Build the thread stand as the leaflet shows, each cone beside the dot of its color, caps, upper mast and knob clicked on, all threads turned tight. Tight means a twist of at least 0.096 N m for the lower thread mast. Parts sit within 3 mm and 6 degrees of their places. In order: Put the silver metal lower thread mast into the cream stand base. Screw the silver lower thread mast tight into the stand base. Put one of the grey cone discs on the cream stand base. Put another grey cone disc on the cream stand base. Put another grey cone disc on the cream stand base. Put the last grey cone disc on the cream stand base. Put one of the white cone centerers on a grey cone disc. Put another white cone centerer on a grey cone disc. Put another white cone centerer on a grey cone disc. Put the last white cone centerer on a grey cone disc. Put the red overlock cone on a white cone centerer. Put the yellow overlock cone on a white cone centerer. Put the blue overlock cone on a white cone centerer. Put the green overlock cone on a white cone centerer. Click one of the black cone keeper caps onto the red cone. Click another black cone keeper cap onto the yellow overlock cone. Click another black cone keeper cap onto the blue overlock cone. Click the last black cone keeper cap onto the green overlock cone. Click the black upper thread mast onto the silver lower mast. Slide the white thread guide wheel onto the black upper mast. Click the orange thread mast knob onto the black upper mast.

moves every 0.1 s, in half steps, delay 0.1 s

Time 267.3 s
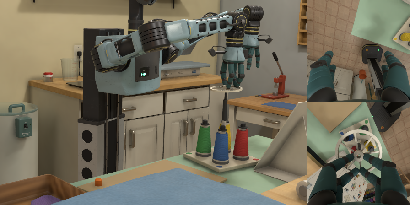C511 R570558662500600500480500598019t519483630i519517631m481509629r481493627e499516635 L603550753500600500451500413112t519566631i519434631m481434631r481566631e564509818

R494532500
R496538499
R497544500
R497536500
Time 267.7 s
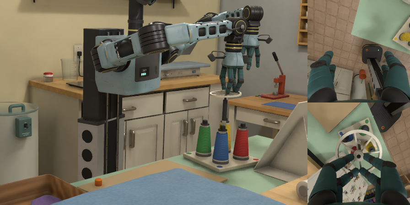C511 R570563662500600500480500598019t519483630i519517631m481509629r481493627e499518634 L603550753500600500451500413112t519566631i519434631m481434631r481566631e564509818

hold
hold
hold
hold
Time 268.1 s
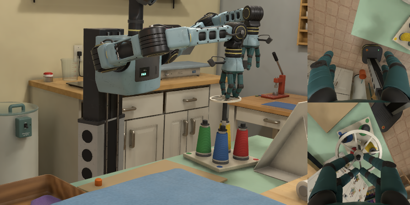C511 R570566662500600500480500598019t519483630i519517631m481509629r481493627e499520633 L603550753500600500451500413112t519566631i519434631m481434631r481566631e564509818

Rt500505499i501494498m500498499
Rt500501500i500499500m500499500
Rt500498500i500502500m500502500r500498500
Rt500496500i500504500m500505501r500496501
Rt500493500i500507500m500512501r500489501
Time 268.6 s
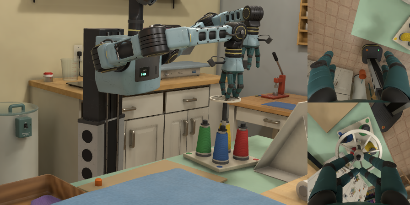C511 R570566662500600500480500598021t519481631i519519631m481509629r481493627e499521633 L603550753500600500451500413112t519566631i519434631m481434631r481566631e564509818

Rt500493500m500512501r500487502
Rt500497500m500511501r500488502
Rm500507501r500492502
R496490499m500504501r500495501
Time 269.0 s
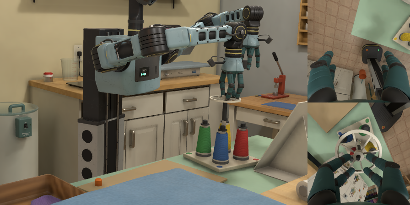C511 R570566662500600500480500598035t519474631i519525631m481521630r481481629e499521633 L603550753500600500451500413112t519566631i519434631m481434631r481566631e564509818

R493466496r500497501
R476448485i500499500r500498501
R438444456500498500500e447478466
R399456428e408488438
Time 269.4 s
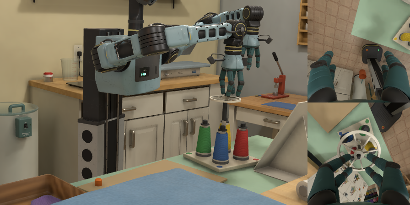C511 R569563662500600500480500598035t519475631i519526631m481524631r481476631e498519633 L603550753500600500451500413112t519566631i519434631m481434631r481566631e564509818

R367474403500496500500m500501500e377502422
R350490392e359518423
R344500390500494503500e347526434
R342504390500494503500
